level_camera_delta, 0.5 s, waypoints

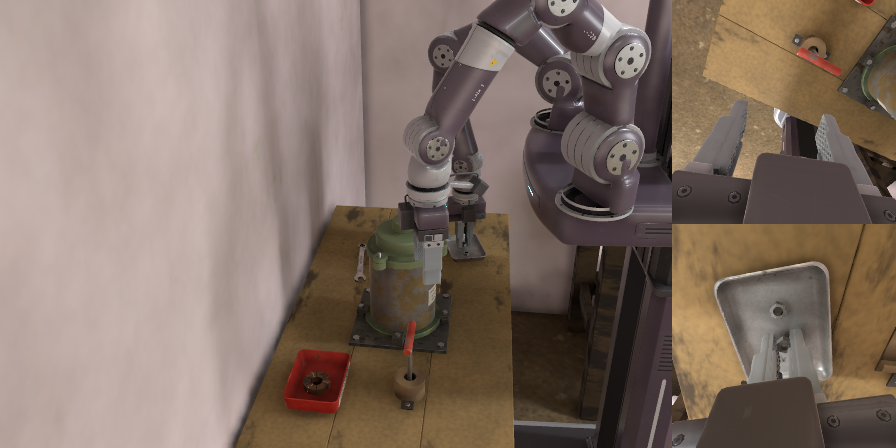R 288 960 1617, 0 100 0, -99 0 -10, 12. L 123 652 1026, 1 100 0, -9 0 100, 66. Base. Camera 1728, -2 48 87, 100 5 0

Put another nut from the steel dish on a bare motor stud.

R455427450500466500488 L500500499500500500500 B500500500
